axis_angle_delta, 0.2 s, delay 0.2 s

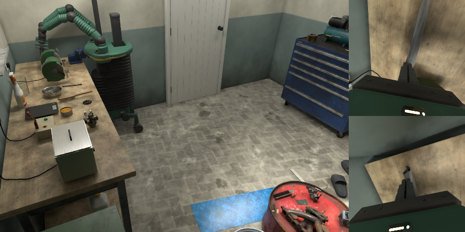R 616 -151 741, 27 5 -96, -96 -1 -27, 2. L 614 53 742, 27 16 -95, -96 -1 -27, 2. Base. Camera 348 2728 1621, -32 -77 -55, -92 39 0

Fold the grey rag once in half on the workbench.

right position: -5.5 -0.2 -3.8; rotation: 0.27 0.96 -0.07 0.2; gripper: 0.3
left position: -5.5 -0.3 -3.9; rotation: -0.59 0.41 0.70 0.7; gripper: 0.3
base: 0.0 0.0 0.0
